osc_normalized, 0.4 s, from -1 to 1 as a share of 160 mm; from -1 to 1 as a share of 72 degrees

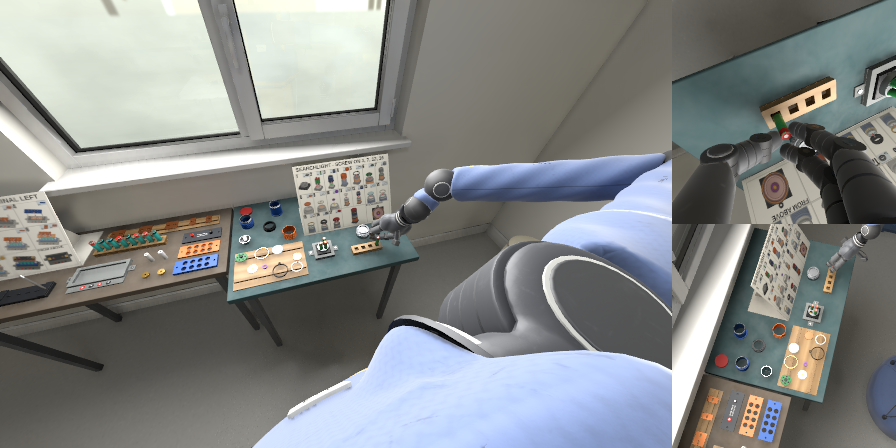R 510 -538 69, 45 1 -89, 63 71 32, 1, tips 0 -13 176, 15 15 179, -15 6 176. Head -35 46. Camera 119 -55 763, 57 -39 -72, -57 -82 0

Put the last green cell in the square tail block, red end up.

[0.159, 0.271, 0.287, -0.005, 0.016, 0.126, 1.00, 0.000, 0.000, 0.000, 0.000, 0.000, 0.000, 0.000, 0.000, 0.000, 0.000, 0.000]
